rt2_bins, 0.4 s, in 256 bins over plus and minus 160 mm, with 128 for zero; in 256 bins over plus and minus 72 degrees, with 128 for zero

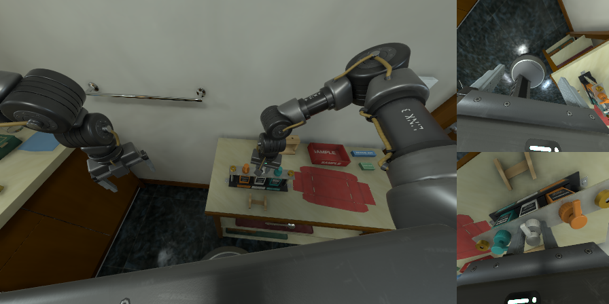R 462 -207 955, 10 -5 -99, 41 91 0, 31. L 401 261 1103, 0 0 -100, 47 -88 0, 110. Camera 125 -10 1539, 61 -8 -79, -13 -99 0

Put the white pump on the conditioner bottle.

0 128 129 128 128 128 118 213 128 128 128 128 128 128 0
